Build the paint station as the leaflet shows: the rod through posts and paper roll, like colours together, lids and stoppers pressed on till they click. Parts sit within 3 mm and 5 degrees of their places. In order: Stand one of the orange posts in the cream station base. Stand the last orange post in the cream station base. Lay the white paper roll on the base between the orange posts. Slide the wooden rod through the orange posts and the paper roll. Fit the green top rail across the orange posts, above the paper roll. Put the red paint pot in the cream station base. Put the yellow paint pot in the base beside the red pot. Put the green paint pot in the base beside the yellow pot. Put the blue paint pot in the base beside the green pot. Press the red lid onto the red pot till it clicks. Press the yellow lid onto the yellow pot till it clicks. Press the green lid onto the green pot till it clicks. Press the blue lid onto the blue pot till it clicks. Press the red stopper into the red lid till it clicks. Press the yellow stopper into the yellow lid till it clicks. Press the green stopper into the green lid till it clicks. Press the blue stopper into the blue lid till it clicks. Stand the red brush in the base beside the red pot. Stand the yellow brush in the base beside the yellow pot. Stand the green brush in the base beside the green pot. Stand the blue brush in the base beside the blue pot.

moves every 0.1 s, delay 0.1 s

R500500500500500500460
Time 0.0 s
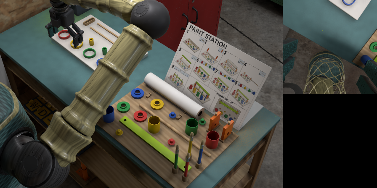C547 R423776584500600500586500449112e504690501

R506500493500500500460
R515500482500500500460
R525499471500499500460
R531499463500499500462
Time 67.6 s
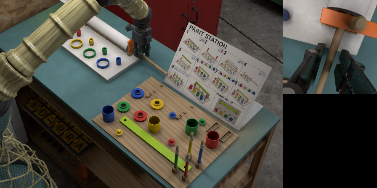C547 R502837629499600502574499568030e468696548

R516502482501501501500
R516502482501501501500
R514501484501500501500
R508501491
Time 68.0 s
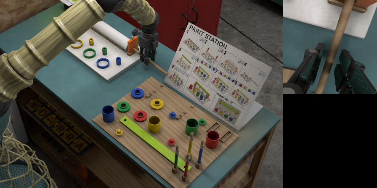C547 R507838622498600504574499567030e471697543

hold
hold
R500499500500500500470
R500499500
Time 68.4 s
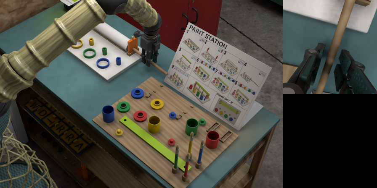C547 R509838621498600504574499567030e473697540

hold
hold
hold
R499500501
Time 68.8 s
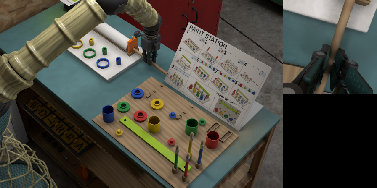C547 R509838621498600504574499567012e473697540

hold
hold
hold
R494498507499499499500e497500506
R488497514498499498500
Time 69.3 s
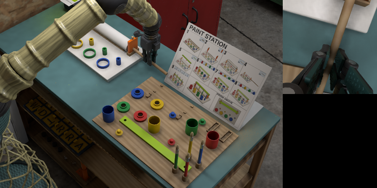C547 R509838621498600504574499567012e473697540

R485496518498499497500
R484496518498499498500
R482497519
R481499520
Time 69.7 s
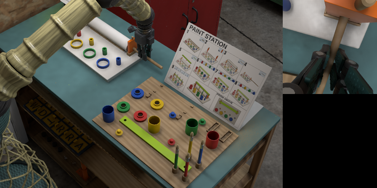C547 R501836630500600501573499568012e467696549

R483500518
R487500513500500500517
R493499506
hold
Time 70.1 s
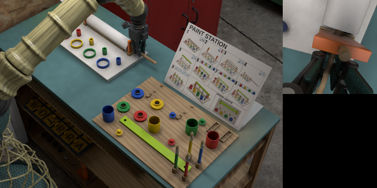C547 R496836635501600501573499568027e464696554

R500500500500499500500
hold
hold
hold
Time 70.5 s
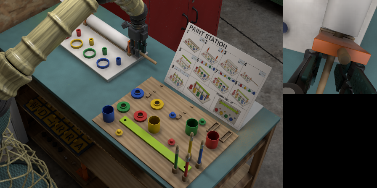C547 R496837635501600500572499569029e464696554

hold
R509499491
R518499481500501499500
R526499473
R529499470499500500500
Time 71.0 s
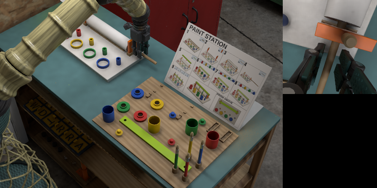C547 R501836630501600500573499568030e467695549

R531500469
R530500470499500499500
R525499474
R519499479
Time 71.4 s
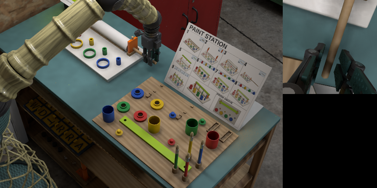C547 R512836618502600500573499569030e471696542

R511500488
R504500496
hold
hold
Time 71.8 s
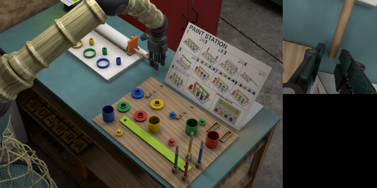C547 R518836613502600499573499569030e474696537

hold
hold
R501500499
R501500500499499500470
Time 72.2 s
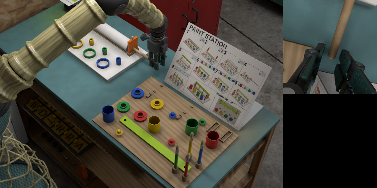C547 R518836612502600499573499569030e474696537

R500500500
hold
hold
hold
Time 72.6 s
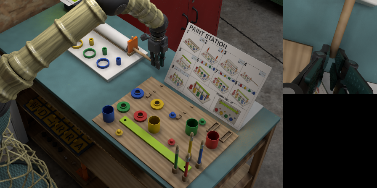C547 R518836612502600498572500569012e474696538

hold
R494500506501500500500
R488501512501500501500
R484501516
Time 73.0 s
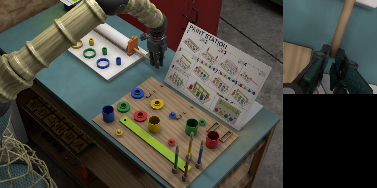C547 R516837615502600499572499569012e473696539

R483501517
R480500520501500501500
R478500522
R479500520
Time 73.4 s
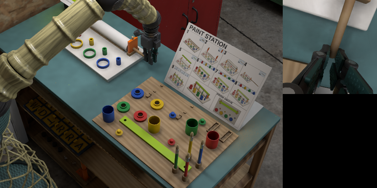C547 R509837622501600500572500569012e471696543

R484499516
R491499509
hold
R500500500
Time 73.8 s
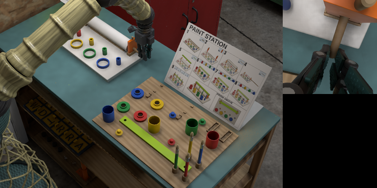C547 R503837628501600500572500569012e467696549

hold
R499499501
R497499503
R495499505
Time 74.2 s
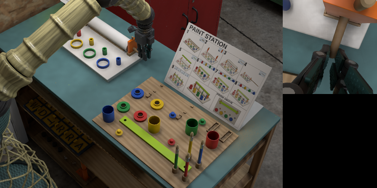C547 R503837628500600500572500569012e467696549

R494500506
R493500506
R493499506
R494499506
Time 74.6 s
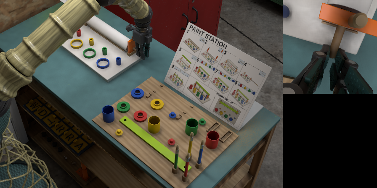C547 R500837630500600500572500569012e466696551

hold
hold
R500500500
R499500501
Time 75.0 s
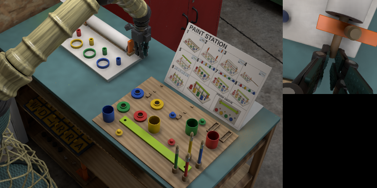C547 R499837632500600500572500569012e465696552

R498499502
R495499504
R493499507
R492500508
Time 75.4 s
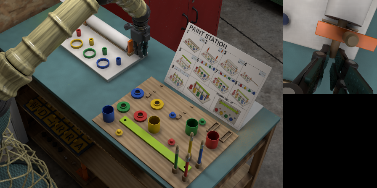C547 R498837633500600500572500569012e464696553

R492500508e499502504
R495500505e500502501
Re500501500
hold
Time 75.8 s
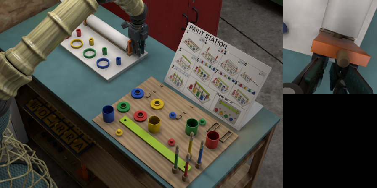C547 R495837636500600500572500569012e464697554

R499499501
hold
hold
R500500499500500500520
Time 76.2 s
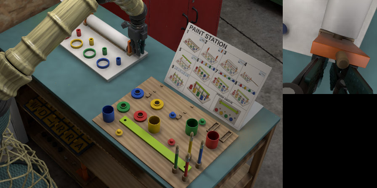C547 R495837636500600500572500569012e463697555

hold
hold
hold
R504498496
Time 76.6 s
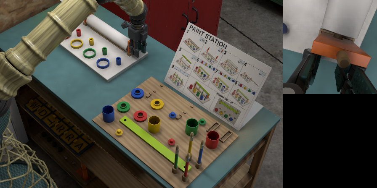C547 R495837636501600500572500569032e463697555

R511494488
R516492483
R517491483
R512494488
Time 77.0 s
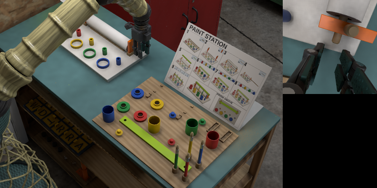C547 R500834630501600500572500569032e465695551

R505497495
hold
R500500500
R500500499
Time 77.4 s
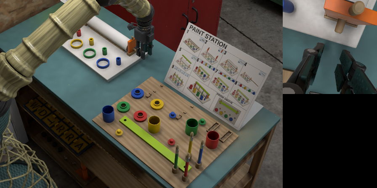C547 R503833628500600500572500569032e467694548

R501496494
R501488486
R501485473500500500523
R502489459
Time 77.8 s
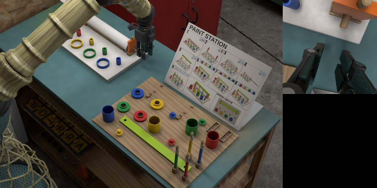C547 R503830622501600500572500569038e467690542

R504495450
R504497448
R504497447
R504496448
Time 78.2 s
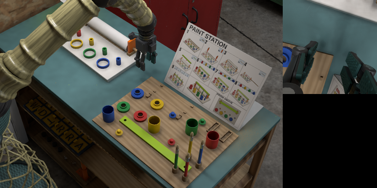C547 R504828603501600500572499569055e468683531

R503497448500499500500
R504498447
R504497447e504490460
R504497448
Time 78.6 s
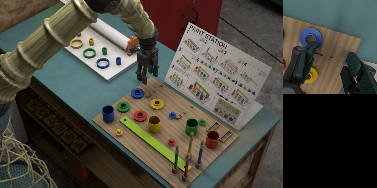C547 R506827577501600501571499570055e470676510

R504497448
R504497448
R504497448
R503497448
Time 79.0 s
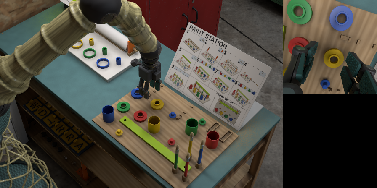C547 R508826557501600501571499570055e470673497

R504497448
R504497448
R503497448
R504497449
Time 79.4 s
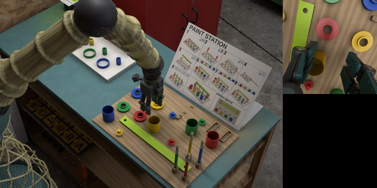C547 R509825535501600501571499570055e468670480

R504498449499499500500
R504498449
R503503455
R502510468
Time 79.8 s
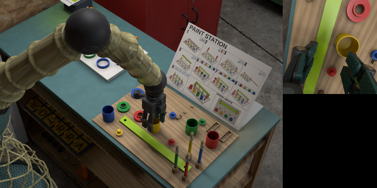C547 R511825513501600501571499571055e464669462

R502512483
R502506494
hold
R499499500500500500500
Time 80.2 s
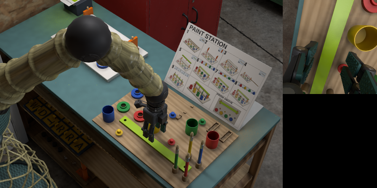C547 R511828506501600500571499571055e464671457

hold
R500500501
R500499502
R499501502
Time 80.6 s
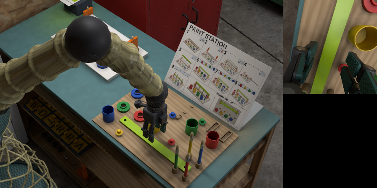C547 R511829506500600501571499571055e464671457

R499513501e509509504
R500526501
R501534500
R500534500
